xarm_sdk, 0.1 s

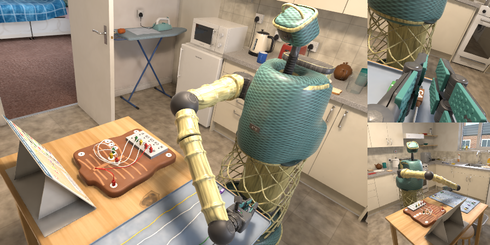R 511 242 75, -95 -12 -27, -12 99 -1, 16. Base. Camera 1241 535 846, -61 -60 -51, -75 65 12
arm.set_servo_cartesian([511.5, 242.3, 74.6, -178.7, -74.1, -174.2])
arm.set_gripper_position(118)
base.move(0.0, 0.0, 0.0)

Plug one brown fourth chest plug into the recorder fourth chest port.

arm.set_servo_cartesian([514.1, 242.1, 70.4, -178.7, -74.2, -174.5])
